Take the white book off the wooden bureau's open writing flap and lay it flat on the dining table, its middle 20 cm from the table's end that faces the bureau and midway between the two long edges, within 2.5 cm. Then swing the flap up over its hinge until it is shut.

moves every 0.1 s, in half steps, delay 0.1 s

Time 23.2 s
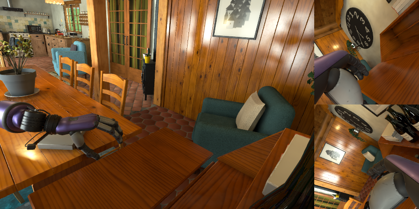C523 R415507292476500597593528523168t526481716i537682718m507683719r478684713l451681680e342605205 L447638429560579510423561481114t526488717i537348719m507348719r479347713l452343691e260603462

L520544497
L517536500e537528466
L513530501e533520474
L504518502
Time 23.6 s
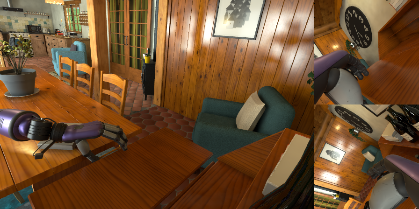C523 R415507292476500597593528523168t526481716i537682718m507683719r478684713l451681680e343605205 L453646428561579510423561481114t526488717i537348719m507348719r479347713l452343691e263609455

hold
hold
hold
L503496498
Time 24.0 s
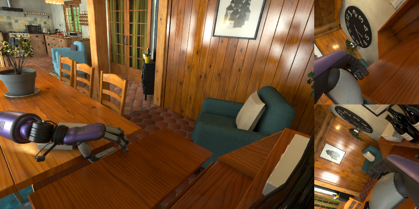C523 R414507292476499597593528523168t526481716i537682718m507683719r478684713l451681680e343605205 L453648428561579510424562481114t526488717i537348719m507348719r479347713l452343691e264610454

L509486491
L512478486
L514476485
L511464487t505495501
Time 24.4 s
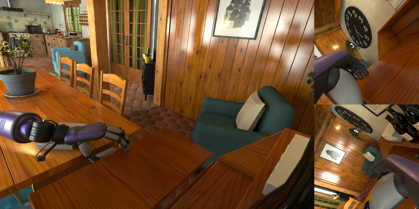C523 R415507292476499597593528523168t526481716i537682718m507683719r478684713l451681680e343605205 L455646426561579510424562481119t522493717i537348719m507348719r479347713l452343691e266610454

L506448491t509491502
L505430494t513489502e547482513
L505416494t515485502e555476517
L509400491494494502500t517483502e563474516
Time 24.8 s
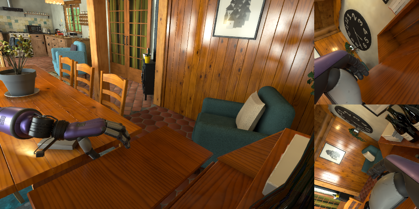C523 R415507292476499597593528523168t526481716i537682718m507683719r478684713l451681680e343605205 L456638425562578510424563484125t517499716i537348719m507348719r479347713l452343691e268607458

L513390488492492503500t518481502e574476510
L519382481492490503500t518480502e587482501
L525380477490488503500t518479502e598490485
L533382471487486502500t518479502e611502466
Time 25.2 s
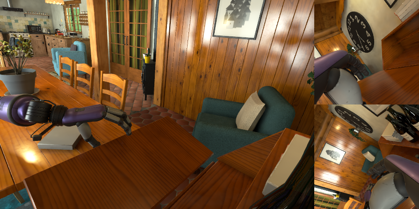C523 R414507292476499597593528523168t526481716i537682718m507683719r478684713l451681680e343605205 L458618424561578510424562482121t521495717i537348719m507348719r479347713l452343691e274600464

L541386465486484501500t518480501e623512448
L548394460484482499500t518480501e631520429
L554400458485482496500e638522411
L560406454485480496500t517484501e643520398
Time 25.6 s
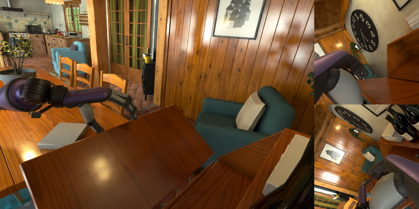C523 R414507292477500597593528523168t526481716i537682718m507683719r478684713l451681680e342606205 L465595418559580508424559472113t525487717i537348719m507348719r479347713l452343691e291597461

L564416448485478496500t514487500e648516387
L569422442485480496500t512490500
L572430440486480495500t509493500
L576434437486480495500t507496500
